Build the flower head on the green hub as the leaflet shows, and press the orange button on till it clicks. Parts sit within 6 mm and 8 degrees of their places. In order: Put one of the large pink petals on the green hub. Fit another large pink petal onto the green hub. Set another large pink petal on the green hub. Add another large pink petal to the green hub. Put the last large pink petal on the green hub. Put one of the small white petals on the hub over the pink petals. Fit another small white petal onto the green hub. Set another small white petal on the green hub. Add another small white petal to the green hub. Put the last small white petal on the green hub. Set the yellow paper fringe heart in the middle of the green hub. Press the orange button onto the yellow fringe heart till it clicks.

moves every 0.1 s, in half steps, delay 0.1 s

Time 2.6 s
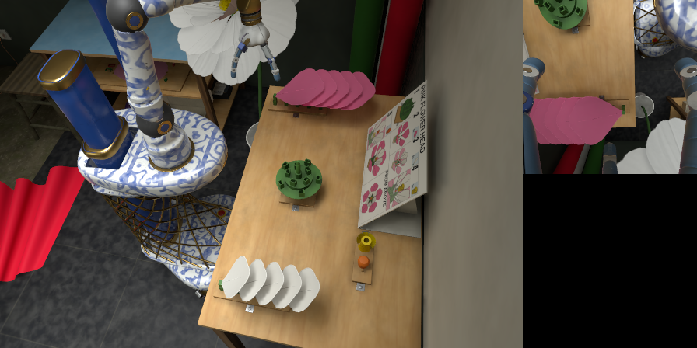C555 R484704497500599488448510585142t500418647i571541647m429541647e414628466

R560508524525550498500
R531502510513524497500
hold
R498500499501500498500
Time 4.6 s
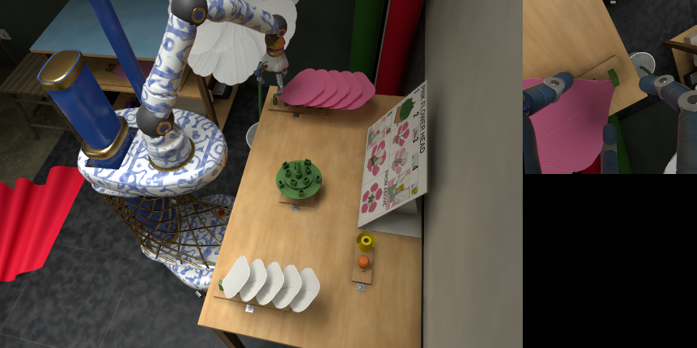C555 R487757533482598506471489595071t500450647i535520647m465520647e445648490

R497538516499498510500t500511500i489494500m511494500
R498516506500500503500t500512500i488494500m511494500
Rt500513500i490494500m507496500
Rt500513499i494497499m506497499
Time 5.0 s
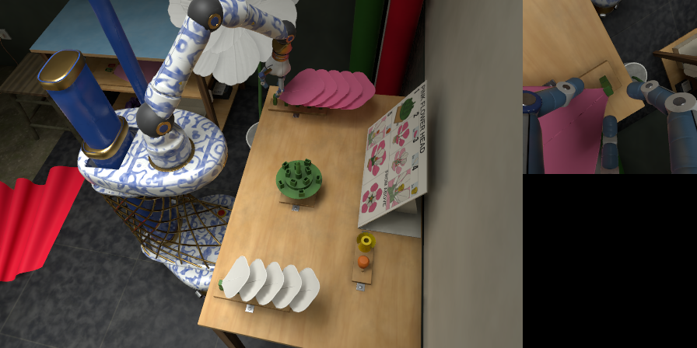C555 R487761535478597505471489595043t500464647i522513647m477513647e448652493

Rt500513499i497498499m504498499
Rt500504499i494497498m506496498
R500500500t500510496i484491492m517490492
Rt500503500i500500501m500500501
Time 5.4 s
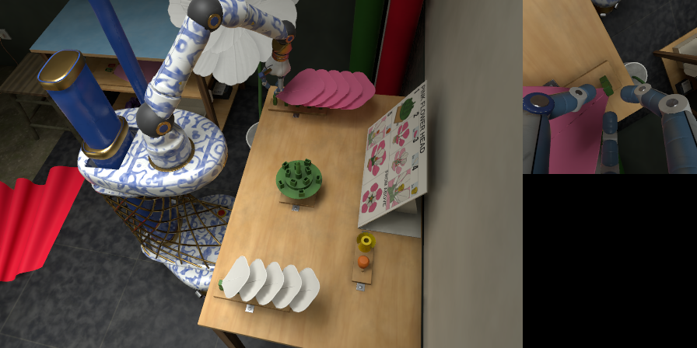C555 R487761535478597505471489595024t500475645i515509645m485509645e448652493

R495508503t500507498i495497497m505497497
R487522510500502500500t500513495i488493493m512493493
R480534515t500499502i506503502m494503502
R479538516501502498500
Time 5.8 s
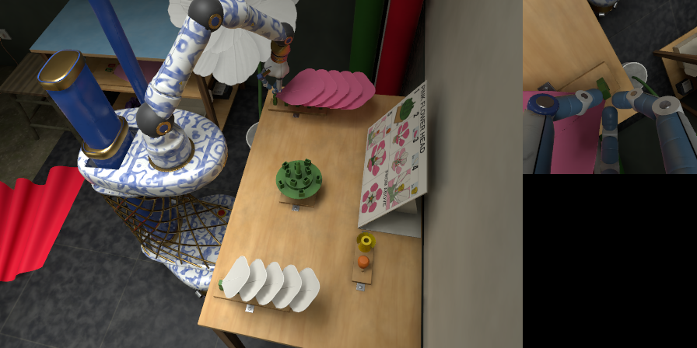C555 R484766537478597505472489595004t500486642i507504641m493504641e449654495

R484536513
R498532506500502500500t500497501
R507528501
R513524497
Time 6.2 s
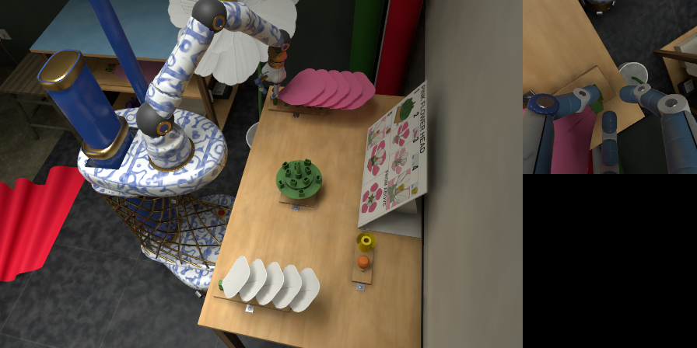C555 R483773539478597505473489596027t500478647i519511646m481510646e451658497

R511516496
hold
hold
hold
hold
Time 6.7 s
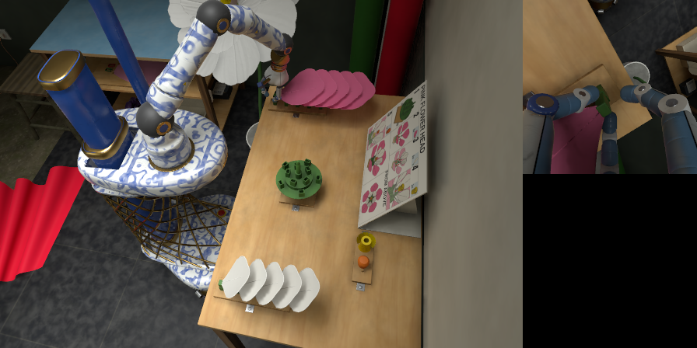C555 R484775538478597506473488596028t500478647i519511646m481511646e452659497

Rt500509500i492496500m507496500
hold
Rt500507500i492496500
Rt500504500m505497500
Rt500506499m508495499
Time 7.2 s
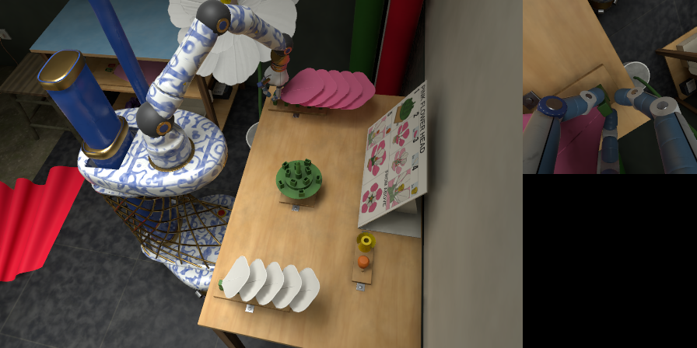C555 R485775538478597506473488596015t500484648i511507647m485509648e452659497

Rt500508498i499499500m511494497
Rt500509496m512492495
Rt500510494m513490492
Rt500511493m512489492
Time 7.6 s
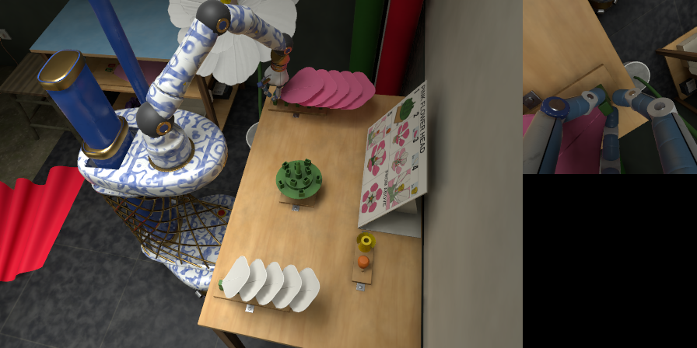C555 R485775538478597506473489596012t500486647i510506647m487509648e452659497

hold
hold
hold
R500482500
R500466500
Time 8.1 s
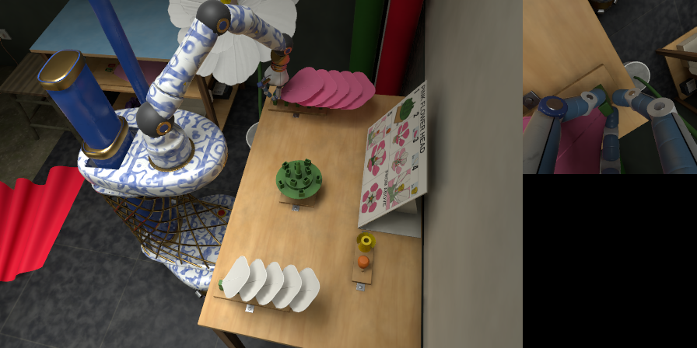C555 R485775538478597506473489596012t500486647i510506647m487509648e452658497

R501456498
R501454496
R500464484500502500500
R501474467498506499500
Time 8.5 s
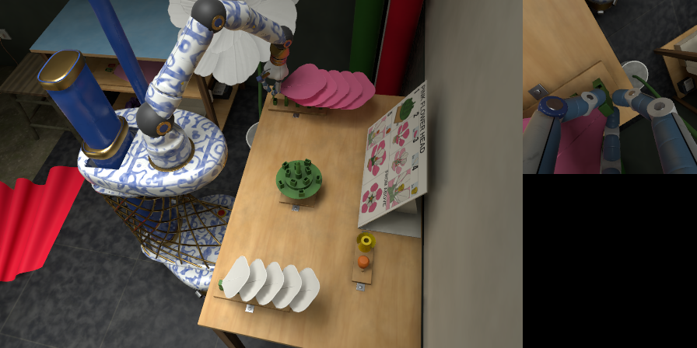C555 R485766538478597506473488596011t500486646i510506647m488510648e449653494

R503478440496516499500e481470476
R503478419493528499500
R501480412491542498500
R502484413490552497500
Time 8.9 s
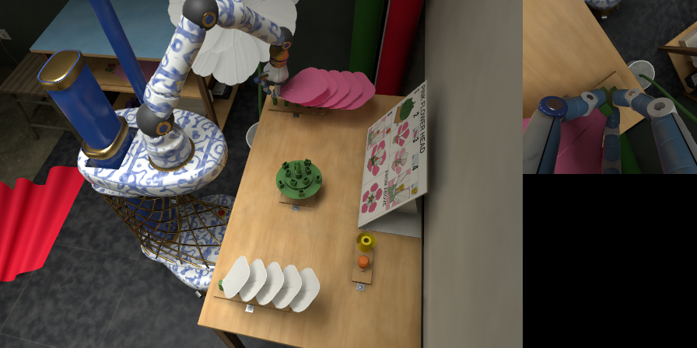C555 R485761523481598506489492599011t500486646i510506647m488510648e444646487

R501486420490558497500
R501486428490558497500
R501488430490558497500
R501490430490558497500
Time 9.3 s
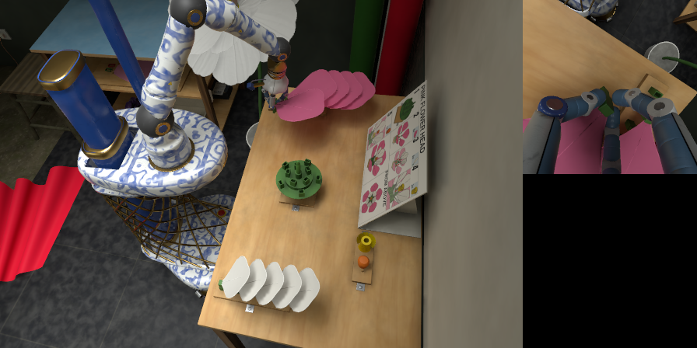C555 R486758507486599506532499595011t500486646i510506647m488510648e439640481

R501490430491558498500
R502490432491560498500
R501490430493560496500
R500490432494558498500
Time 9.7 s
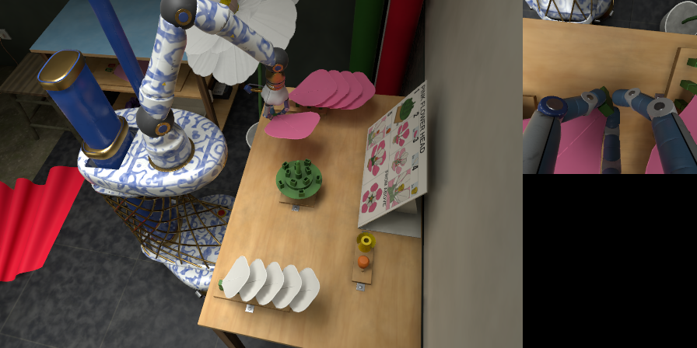C555 R486756491490599506571503571011t500486646i510506647m488510648e435637477

R501490430495558496500e483490489
R501490430495558496500
R500490432495558496500
R501492430497560497500
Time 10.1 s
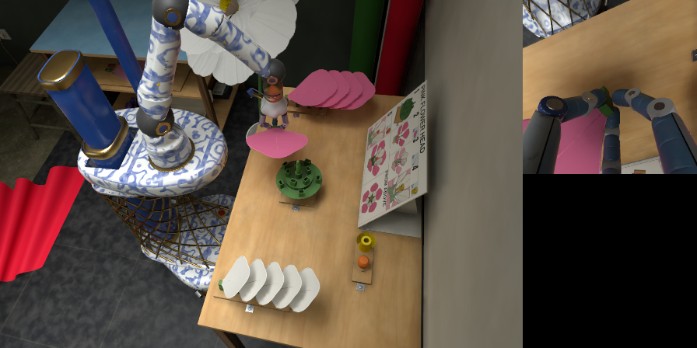C555 R486754476495600506594502533011t500486646i510506647m488510648e432634473

R501492430497560497500
R501490430497558497500
R501492430498558496500
R501492430500560497500
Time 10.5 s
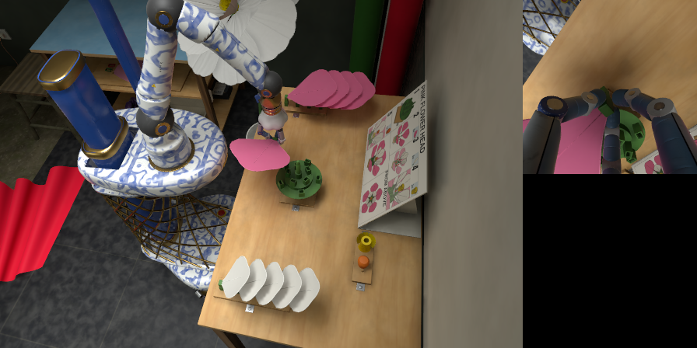C555 R487753461500600506599501488011t500486646i510506647m488510648e430633469

R501492428500560497500
R501492420501558496500
R500492409503550497500
R500492403501542498500
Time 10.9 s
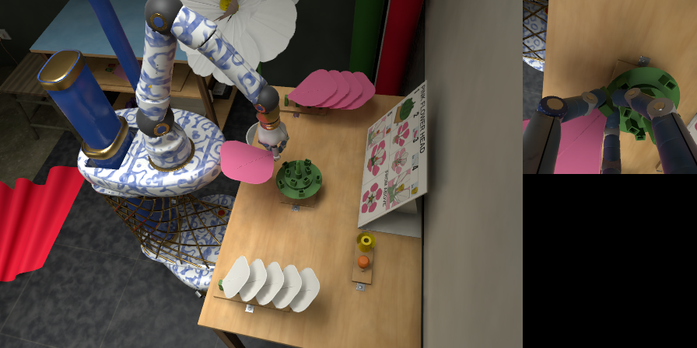C555 R487751444505600506584499446011t500486646i510506647m488510648e431633464

R501496418500526500500e523508488
R500500440498512499500
R502502470
hold
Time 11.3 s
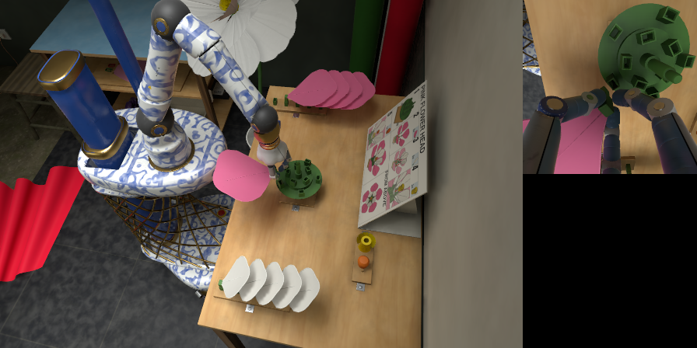C555 R487750428507600506574499432011t500486646i510506647m488510648e435634462

R500500500
hold
hold
R502502504
R505506507497500500500
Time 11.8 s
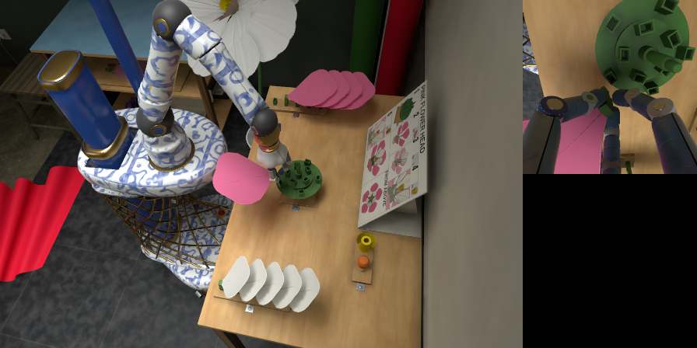C555 R488751428507600506574499433011t500486646i510506647m488510648e435634462

R506508505496500499500
R506508505496500499500
R506506505497500497500
R506506505497500497500
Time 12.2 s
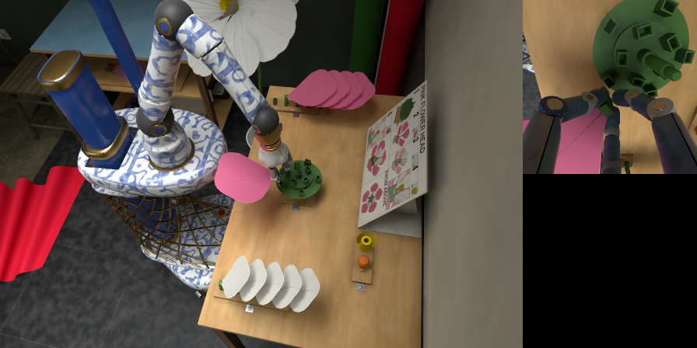C555 R489752429507600503574496433011t500486646i510506647m488510648e436635463

R506508505496500499500
R506510505496500499500
R505510504
R502510501
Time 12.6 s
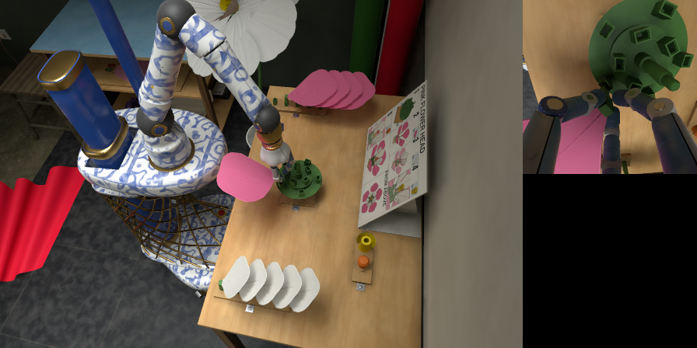C555 R490754430509600500574494433011t500486646i510506647m488510648e438636465

R500510500
R500510500
R500510500
R500512500
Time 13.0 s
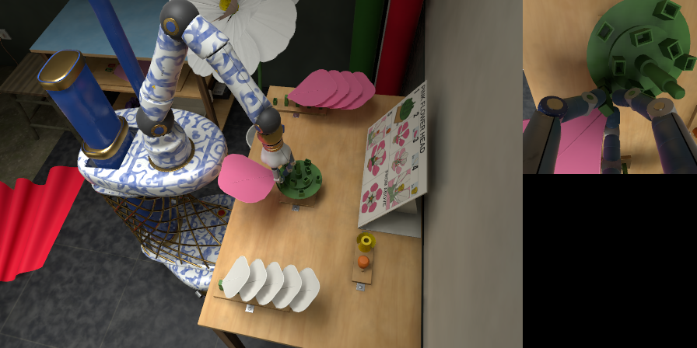C555 R490757430509600500574494433011t500486646i510506647m489510648e439637464

R499512502
R497512500
R498510499
R500510500
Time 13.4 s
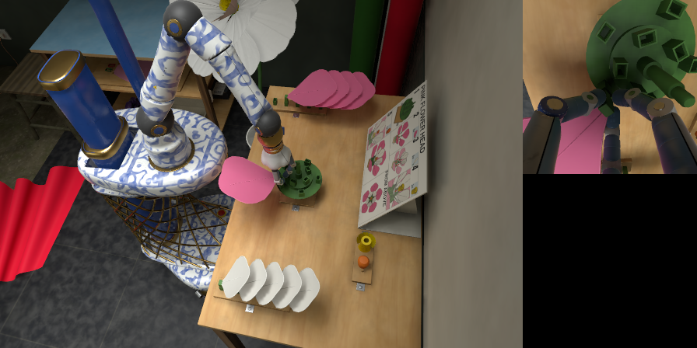C555 R490759430509600500574494433011t500486646i510506647m489510647e441638464

R502510501
R500512500
hold
R500500500
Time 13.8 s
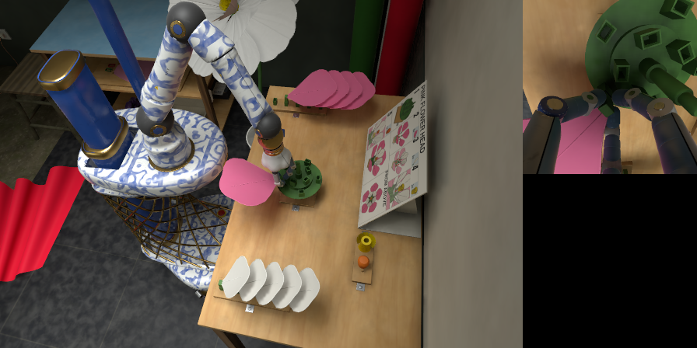C555 R490761430509600500574494433011t500487646i510506647m489511647e443638464

Rt500500501m498493498
Rt500499502m498490498
Rt500500502m498486496
Rt500502501m500485496
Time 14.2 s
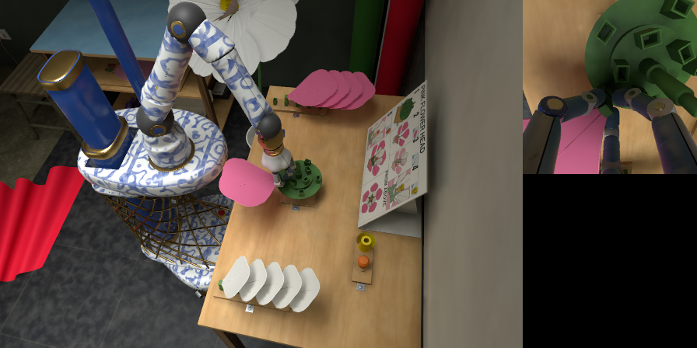C555 R491761430509600500574493433013t500485648i510506647m487509647e443638464

Rt500504499m502484495
R496502502t500503499m502486496
Rt500491497m490496498
Rt500492497m489497498
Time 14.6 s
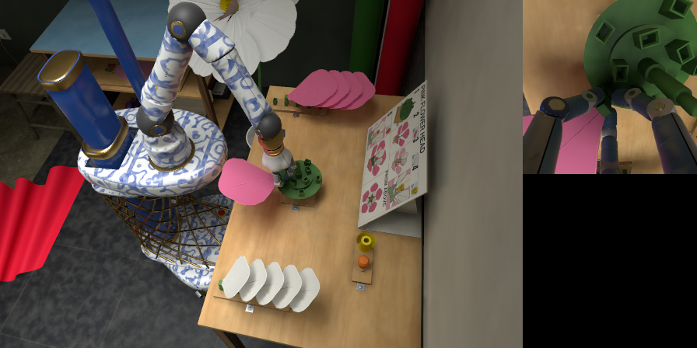C555 R491761430509600500574493433014t500483648i510506647m485508647e443638464

Rt500492497
Rt500490500m489501499
Rt500493502m488505502
Rt500496503m489507504
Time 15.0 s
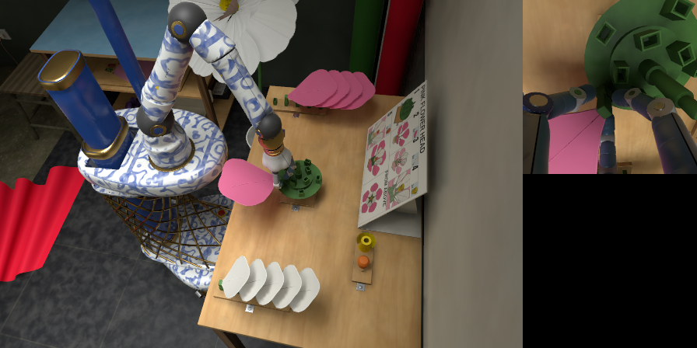C555 R491761430509600500574494433028t500471646i510506647m476510645e443638464

Rt500500502m496506504
Rm506503503
Rm511501501
Rm512496499
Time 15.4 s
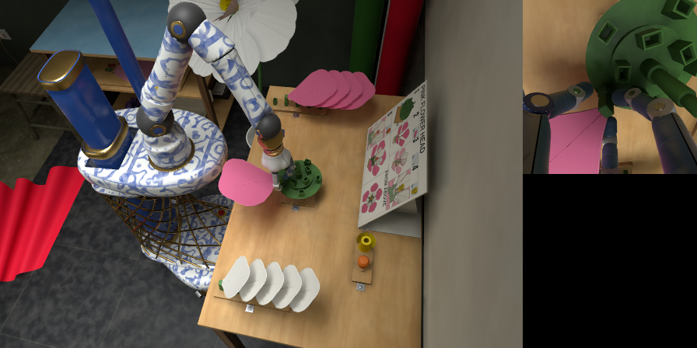C555 R490761430509600500574494433030t500471648i510506647m476516649e443638464

Rt500502499m505496498
Rt500503499m499497498
Rt500504499
R502486501501500496500m496499499
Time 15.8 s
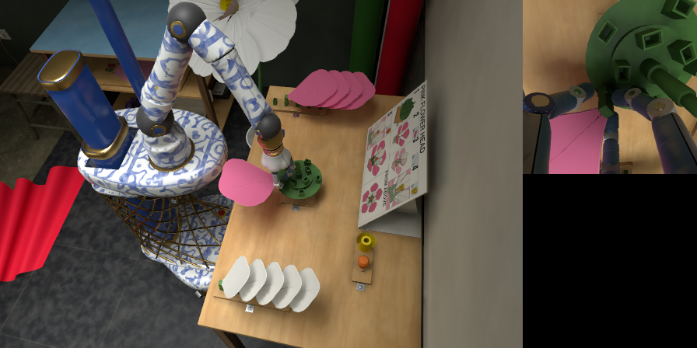C555 R490761430509600500574494433025t500473648i510506647m481513647e443638464

R503468503503500490500
R502456501503500490500
R500452503
R501462514
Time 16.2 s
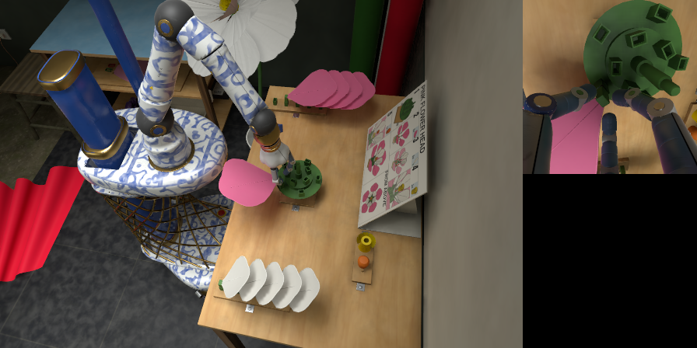C555 R491753431514599502573491433025t500475647i510506647m478512647e434634462

R502474525500498500500m500501500
R503486547498488499500
R501494571495476496500t500501499
R499500585492464491500
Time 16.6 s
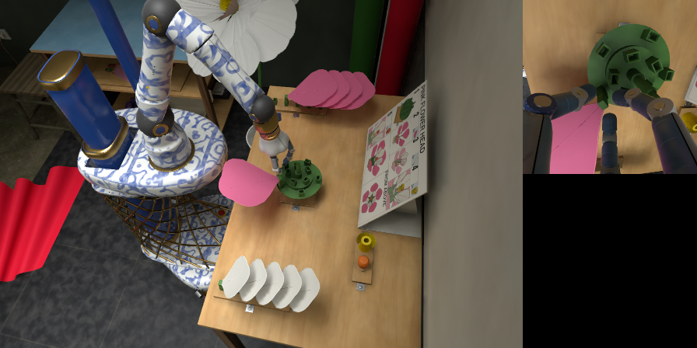C555 R491749441516599501579488440025t500475647i510506647m478512647e428631464

R500504584490452487500
R500508578490446487500
R501508571490446487500
R500508565490446484500
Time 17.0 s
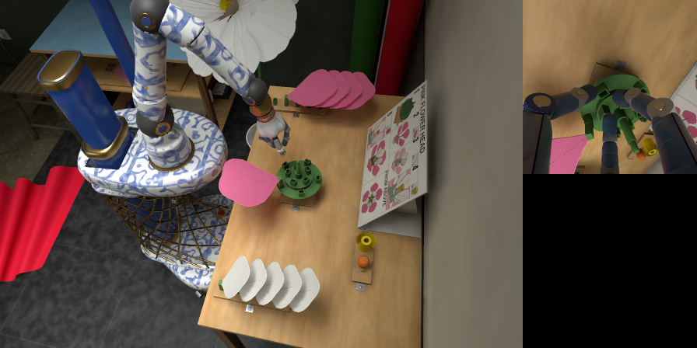C555 R491751458525597501594476475025t500476646i510506647m478513647e422630465

R499508564490446484500
R499508564489446485500
R499510564490446487500
R499510564491446489500
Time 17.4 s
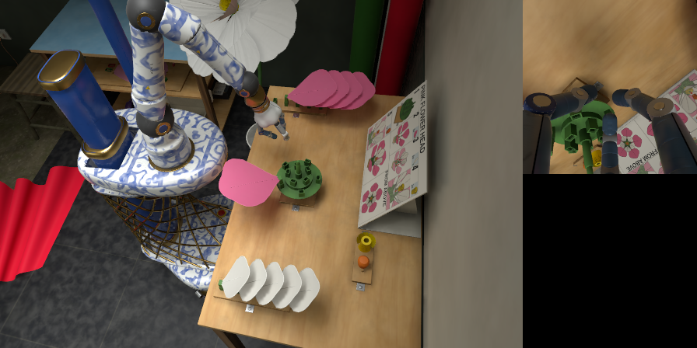C555 R491753472535594505592465517025t500476646i510506647m478513647e421630466

R499510564488446493500
R499510567488444493500
R500510565488444495500
R501510564487446497500
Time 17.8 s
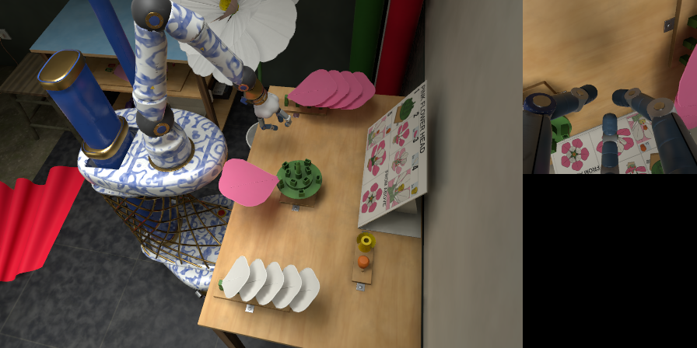C555 R491756486536592512575464556025t500476646i510506647m478513647e424631468

R502510567486446498500
R500512565487446503500
R501512564486446507500
R504512561485448511500e530518530
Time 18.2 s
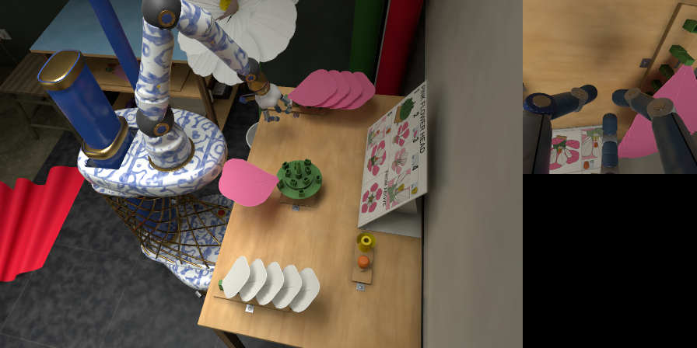C555 R492758500529594515546472585025t500476646i510506647m478513647e429633472

R502512559486450517500e534522531
R502512557488450521500e542526525
R503512555489450522500
R505514556489452525500
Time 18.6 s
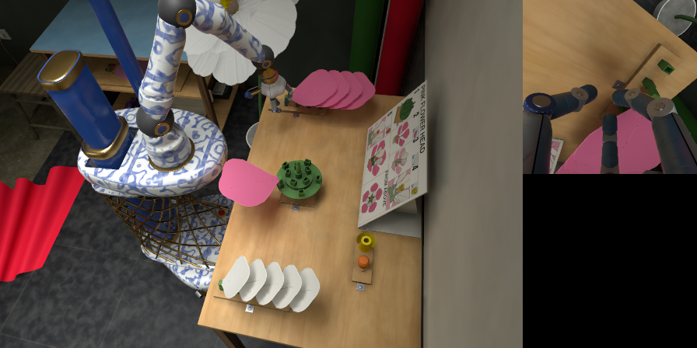C555 R491761513509599513512486598025t500476646i510506647m478513647e438639479

R504516561493452528500
R503522568494454529500
R504526576497460529500
R503530571498470522500
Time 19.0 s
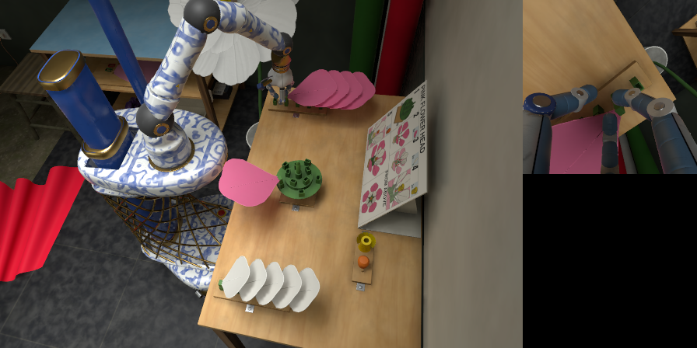C555 R492765528484599507481490598025t500476646i510506647m478513647e452652487

R502530554500482513500
R503528534
R508530515502498501500
R514530502
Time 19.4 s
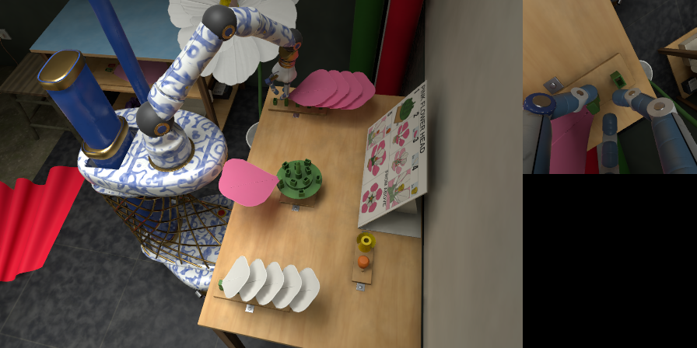C555 R492772536478597505473489596025t500476646i510506647m478513647e458661492

R517526496
R511516496
R504506498
hold
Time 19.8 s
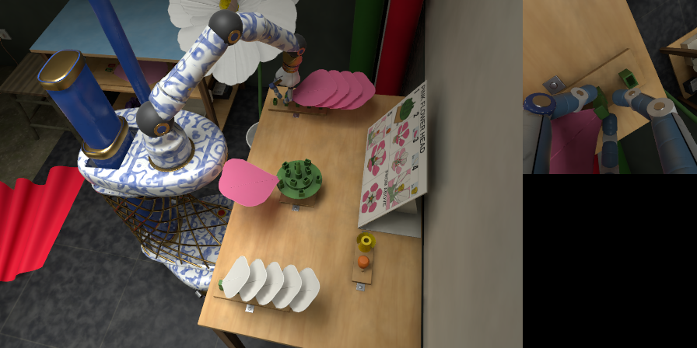C555 R495776536478597505473489596025t500476646i510506647m478513647e460664492

hold
R504498498
R505496497500502500500
hold
hold
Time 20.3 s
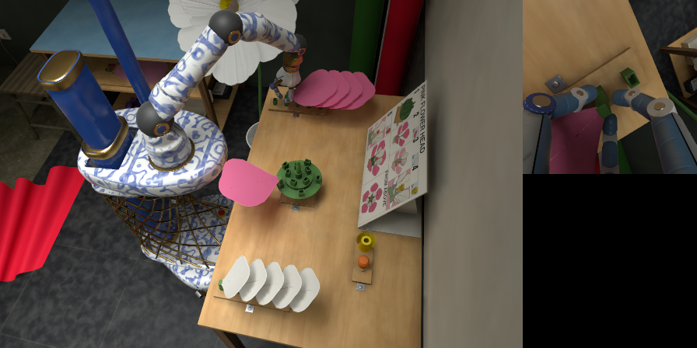C555 R496775535478597505474489596025t500476646i510506647m478513647e460664492

R500500500
hold
Rt500509500m508495500
Rt500511500
Rm509495500
hold
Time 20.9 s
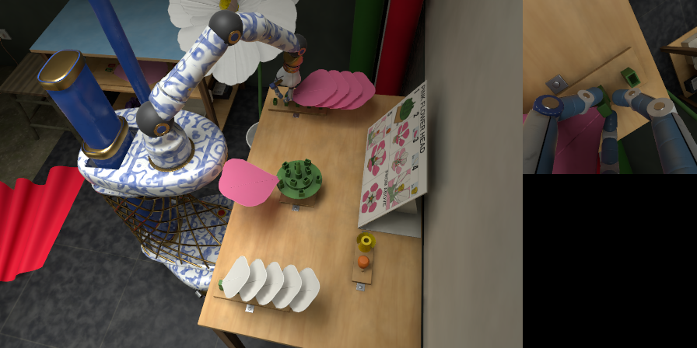C555 R496775535478597505474489596014t500484647i510506647m484509647e460664492

Rt500504500m508496499
Rt500505499m510493497
Rt500507498m511492495
Rt500508497m513489493
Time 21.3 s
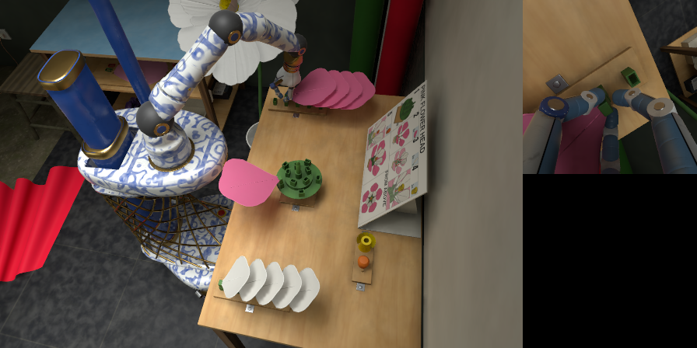C555 R496775535478597505474489596012t500485648i510506647m487509648e460664492

Rt500509496m513488492
Rt500510495m512487492
hold
hold
R500484500
